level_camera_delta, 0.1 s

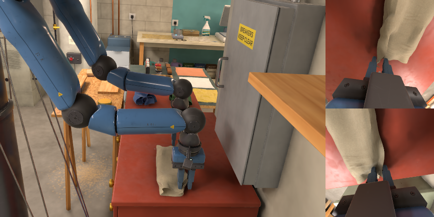R 106 586 760, -1 100 0, 100 1 6, 20. L 94 583 1015, 0 100 0, -100 0 -4, 20. Base. Camera 1530, 2 40 92, 100 -6 0

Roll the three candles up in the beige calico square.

R501498498500500500504 L500498502500500500504 B500500500
